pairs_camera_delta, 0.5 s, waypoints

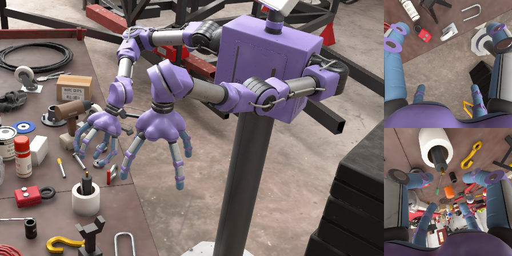R -394 104 1860, -46 89 5, -24 -7 -97, 92, tips 0 -56 179, 56 0 179, 0 56 179, -56 0 179. L -99 100 1380, -11 85 52, -60 -48 65, 195, tips 0 110 179, 110 0 179, 0 -110 179, -110 0 179. Camera 1359, 11 -85 -52

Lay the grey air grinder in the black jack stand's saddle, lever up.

R: position x=+6 y=+10 z=+1 rotation rx=-16.5 ry=+31.1 rz=+5.2 grip=-1 index index_x=+0 index_y=+0 index_z=+0 middle middle_x=+0 middle_y=+0 middle_z=+0 ring ring_x=+0 ring_y=+0 ring_z=+0 | L: position x=+0 y=+0 z=+0
